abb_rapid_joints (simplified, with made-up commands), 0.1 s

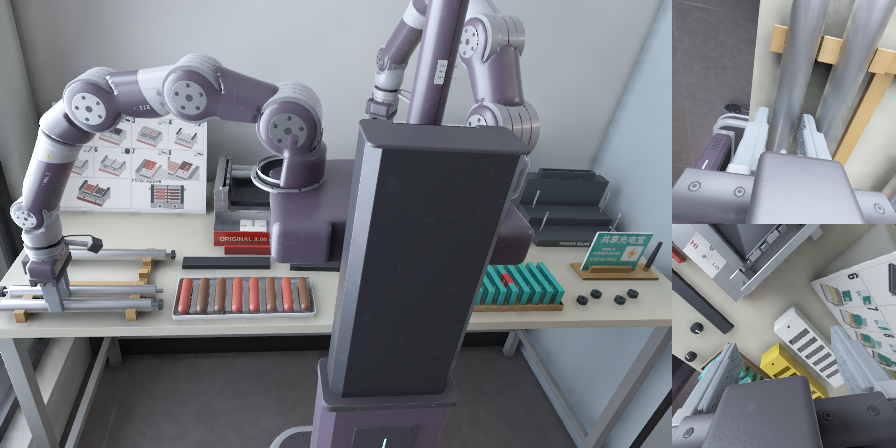R joints -15 34 17 91 0 37 -45, 475 -74 1100, 1 0 -100, 87 -50 1, 94. L joints 83 77 14 63 0 27 8, 116 654 863, 0 0 -100, 100 2 0, 33. Torso joints 889. Base. Camera -726 242 1610, 83 -16 -53, -12 -99 10
T_ROB_R: MoveAbsJ [-15.2,33.8,17.4,91.2,-0.1,37.1,-44.8], v10, fine, tool0;
T_ROB_R: g_MoveTo 94.0;
T_ROB_L: MoveAbsJ [83.1,76.5,13.8,62.9,-0.2,26.8,7.9], v10, fine, tool0;
T_ROB_L: g_MoveTo 33.2;
Set_torso [889.4];
Set_base [0.0,0.0,0.0];

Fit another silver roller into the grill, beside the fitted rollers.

T_ROB_L: MoveAbsJ [83.1,78.3,13.8,61.5,-0.1,26.1,7.9], v100, fine, tool0;
Set_base [0.1,-0.1,0.0];
